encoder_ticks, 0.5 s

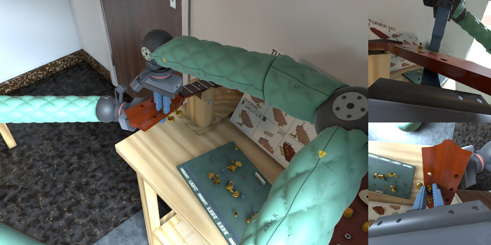R joints 120 16 -108 98 -63 78 79, 709 108 1024, 0 0 -100, 8 100 0, 16. L joints 81 60 -94 113 20 38 -118, 710 118 973, 6 -98 17, -100 -6 0, 0. Torso joints 518. Base. Camera 73 -295 1719, 62 33 -71, 46 -89 -1
3410,2232,819,3164,1331,2939,2945,16,2974,2734,983,3332,2271,2481,705,0,518,0,0,2048

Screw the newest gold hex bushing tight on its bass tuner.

3337,2249,907,3164,1266,3010,2217,16,2969,2734,989,3332,2279,2484,699,0,518,0,0,2048
